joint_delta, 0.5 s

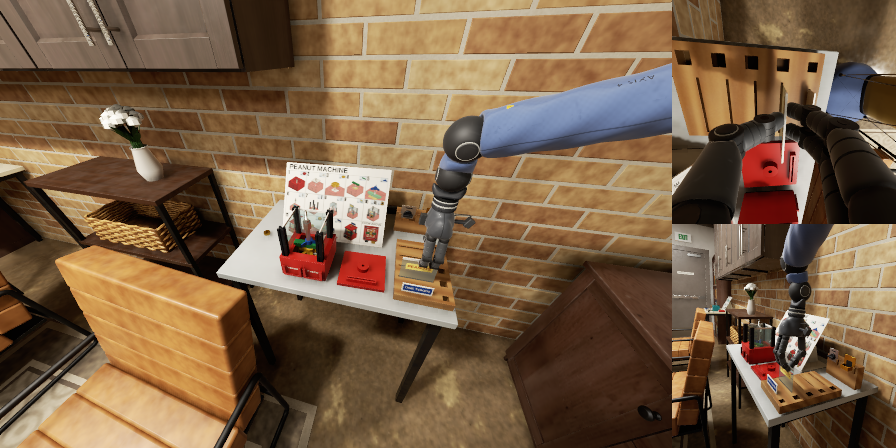R joints 126 41 -128 122 -67 21 -5, 626 -243 92, -8 2 -100, -98 17 8, 0, tips 0 -10 176, 15 10 178, -15 10 178. Torso joints 603. Base. Head 4 37. Camera 136 -7 586, 80 6 -60, 7 -100 -1

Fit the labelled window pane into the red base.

R521493522501482532510500t500520490i500484492m500484493 B500500500
